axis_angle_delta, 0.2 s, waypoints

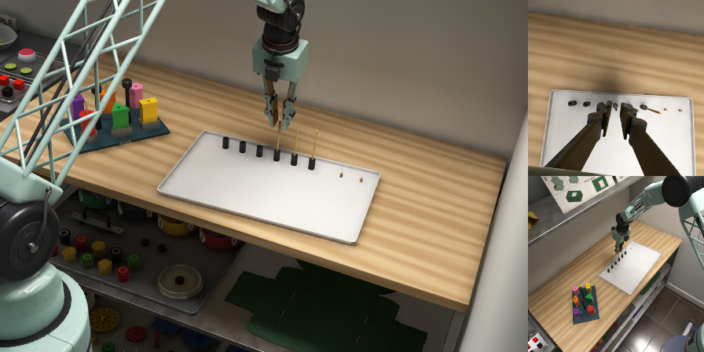R 901 -156 987, 20 0 -98, 1 -100 0, 22. Base. Camera -691 -732 1987, 76 29 -57, 40 -91 7

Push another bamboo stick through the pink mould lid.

position: 0.0 0.0 -1.2; rotation: -0.27 -0.96 -0.10 0.1
base: 0.0 0.0 0.0
